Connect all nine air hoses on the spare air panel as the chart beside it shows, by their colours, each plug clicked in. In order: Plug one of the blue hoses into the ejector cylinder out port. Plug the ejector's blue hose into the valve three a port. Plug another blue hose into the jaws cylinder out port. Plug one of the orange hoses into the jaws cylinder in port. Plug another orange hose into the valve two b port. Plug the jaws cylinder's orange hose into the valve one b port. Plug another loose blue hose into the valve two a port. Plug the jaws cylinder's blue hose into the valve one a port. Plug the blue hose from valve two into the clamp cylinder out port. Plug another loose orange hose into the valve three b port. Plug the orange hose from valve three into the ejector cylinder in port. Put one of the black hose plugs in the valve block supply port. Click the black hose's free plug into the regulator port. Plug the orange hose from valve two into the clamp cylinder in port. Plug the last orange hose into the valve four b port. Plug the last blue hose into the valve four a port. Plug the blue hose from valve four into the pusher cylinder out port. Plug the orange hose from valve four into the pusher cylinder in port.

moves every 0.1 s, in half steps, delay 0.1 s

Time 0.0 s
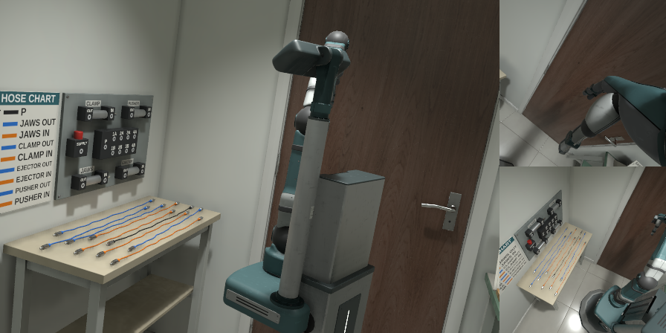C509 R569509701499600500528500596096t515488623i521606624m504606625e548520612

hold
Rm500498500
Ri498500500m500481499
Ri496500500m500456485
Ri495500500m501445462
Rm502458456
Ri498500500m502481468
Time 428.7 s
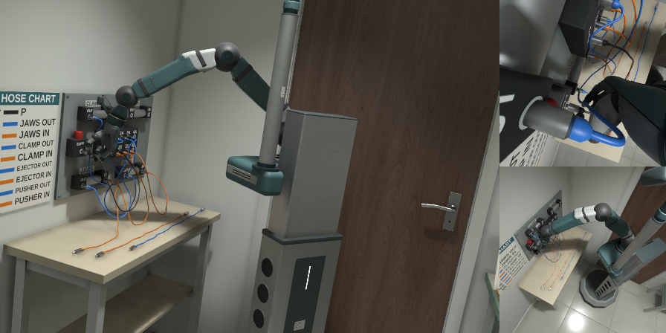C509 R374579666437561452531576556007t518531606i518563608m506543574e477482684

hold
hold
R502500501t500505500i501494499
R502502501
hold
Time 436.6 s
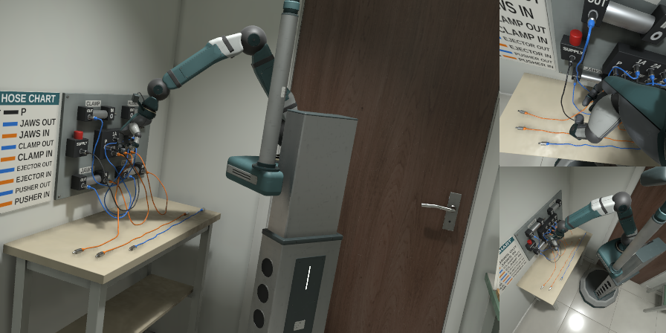C509 R408572668513588455423538552012t518528606i517566608m506543574e497464688

R517498506514466503500
R516498508514466503500
R516496510514466503500
R515496513514464503500
R510498514514466503500
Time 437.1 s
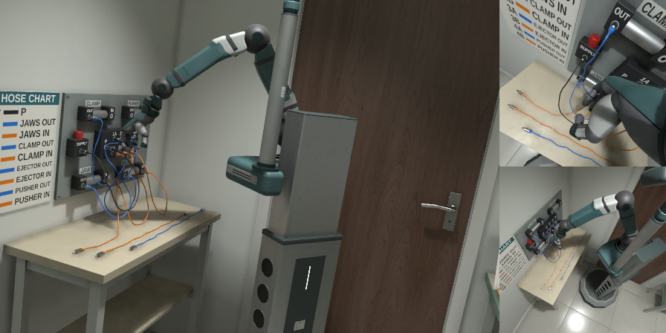C509 R412571672522594473409530528012t518528606i517566608m506543574e500463689

R508498515514466503500
R502498518514466503500
R500498519515466501500
R496498518515466501500
R494498517514466503500
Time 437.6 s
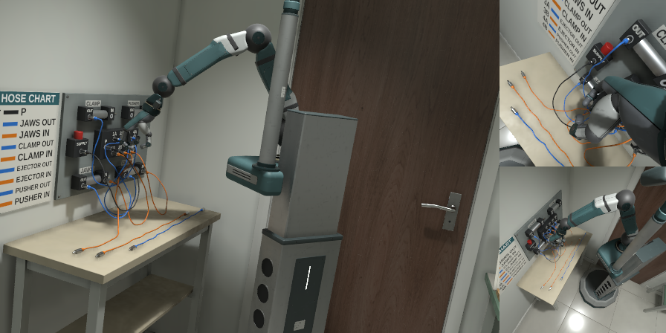C509 R413571677526596493404526504012t518528606i517566608m506543574e500463690

R492500516516466503500
R490500516516466503500
R489500515514466503500
R487500515514466503500
R487500513514466503500
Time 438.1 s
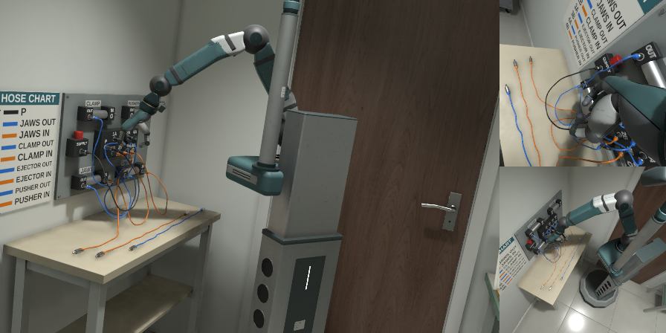C509 R410571682521596517407525473012t518528606i517566608m506543574e498464690

R487500513515466501500
R485500512515466501500
R486500510516466503500
R486500510516466503500
R486500510516466503500
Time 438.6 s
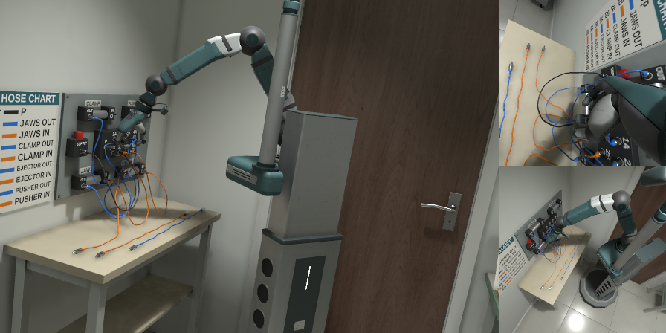C509 R406571686511593536420529448012t518528606i517566608m506543574e496465690

R486502510516466503500
R486502510514466503500
R484500509515466501500
R484500509516466501500
R486502510516466503500
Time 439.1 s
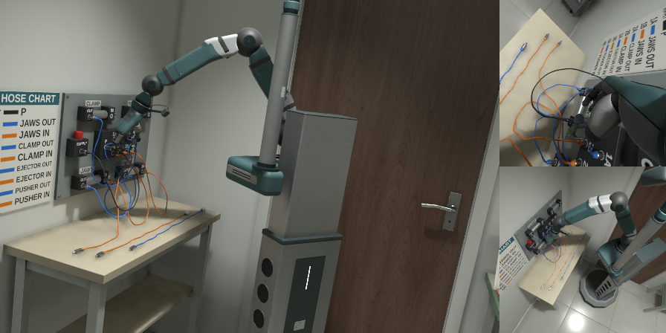C509 R401571689495587550440537429012t518528606i517566608m506543574e493467690

R486500510516466503500
R485500508516466503500
R485502508516466503500
R484502509516466501500
R489500509513474500500
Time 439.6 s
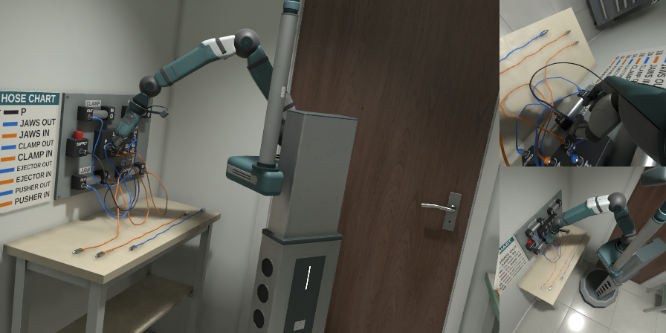C509 R396571692475578557464547420012t518528606i517566608m506543574e491468690

R494500504
hold
hold
R490500505506488502500
R477502511512476502500
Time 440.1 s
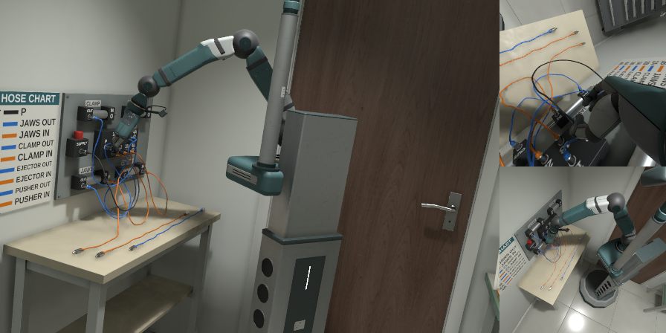C509 R395571692471576558469550419012t518528606i517566608m506543574e491469690

R472502514512476502500
R473500512510482501500
R485500506
hold
hold
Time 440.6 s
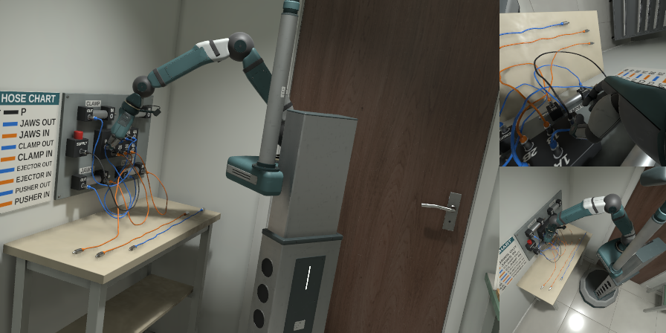C509 R388571695461571558481556419012t518528606i517566608m506543574e487471691

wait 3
R490510511t500501500i500499500
R480522523500504500500t500505499i501496499m500500498
R477526526t500502499i500498499m499500500
R479524525500504500500t500505498i501495498m500500498
R482520521499504502500t500499501i500501501m500500501
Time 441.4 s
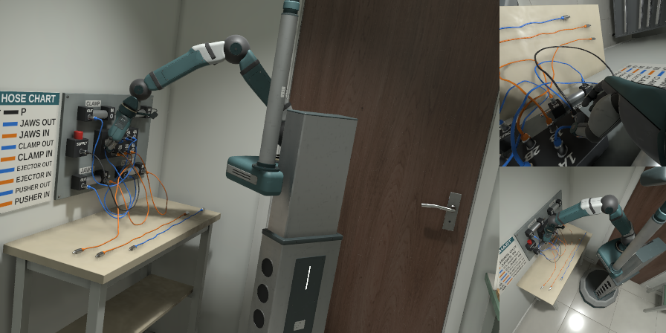C509 R384575699463571559480556420007t518531605i518563607m506543573e482476693

R488516517
R493508508
R499502502500500500500
R500500500
hold
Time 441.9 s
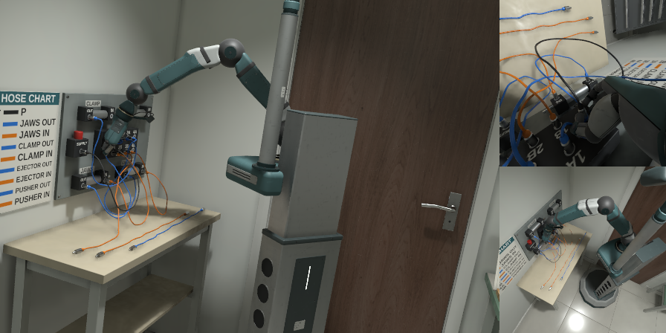C509 R382578702463571560478556420008t518530606i518564608m506543574e480478693

Rt499499501
hold
hold
Rt499499500
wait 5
Rt500500499
hold
Rt500501500
hold
Rt500504500i500495500
Rt500505500
Ri500495500
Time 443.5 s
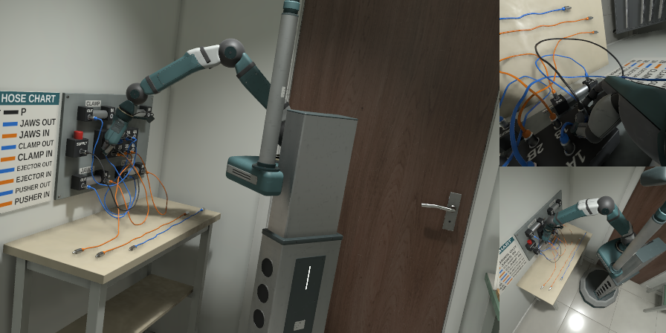C509 R382578702463571560478556420005t518532606i518561608m506543574e480478694

Ri501495500
Rt500500499i500497498
Rt501506496i502491495m500500498
R499502502t502513493i503486492m500500497
Rt502515493i503486492m500500497
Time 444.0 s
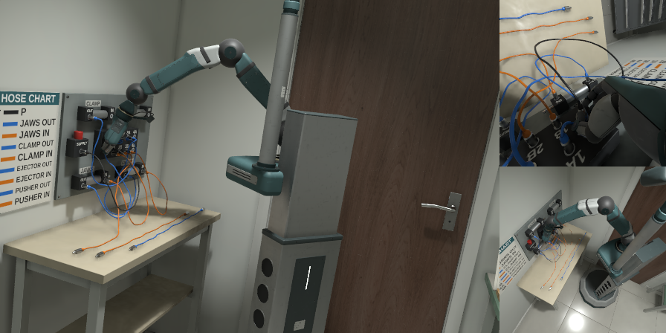C509 R382578702463571560478556420002t518534606i518558607m506544572e480478694

Ri503486492m500500497
Rt501515492i503485491m500500497
Rm500500497
Rm500500497
hold
